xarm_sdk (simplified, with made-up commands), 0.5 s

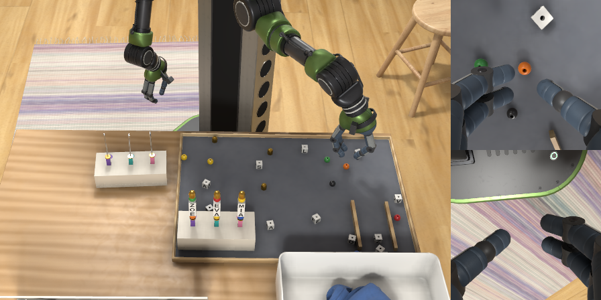R 73 -198 548, 0 -1 -100, 100 0 0, 27, tips 0 -23 145, 12 22 147, -12 22 147. L 180 601 890, 0 0 -100, -21 98 0, 20, tips 0 19 145, 12 -18 147, -12 -18 147. Base. Camera 1283 1043 2102, -54 -42 -73, -63 78 2
right.set_servo_cartesian([73.1, -198.4, 547.9, 179.9, 0.3, 90.2])
right.set_gripper_position(184)
right.move_thumb(0.0, -22.9, 145.5)
right.move_index(11.5, 21.6, 146.7)
right.move_middle(-11.5, 21.6, 146.7)
left.set_servo_cartesian([179.9, 600.5, 890.0, 179.9, -0.2, -167.6])
left.set_gripper_position(136)
left.move_thumb(0.0, 18.9, 144.9)
left.move_index(11.5, -18.4, 146.8)
left.move_middle(-11.5, -18.2, 146.6)
base.move(0.0, 0.0, 0.0)

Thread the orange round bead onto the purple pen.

right.set_servo_cartesian([73.3, -198.3, 547.9, 179.9, 0.3, 90.2])
right.set_gripper_position(183)
right.move_thumb(0.0, -23.1, 145.6)
right.move_index(11.5, 21.2, 147.1)
right.move_middle(-11.5, 21.2, 147.1)
left.set_servo_cartesian([182.3, 601.7, 848.3, 179.7, 0.2, -167.1])
left.move_thumb(0.0, 18.4, 144.6)
left.move_index(11.5, -18.7, 146.8)
left.move_middle(-11.5, -18.4, 146.6)
base.move(-0.1, -0.2, 0.0)
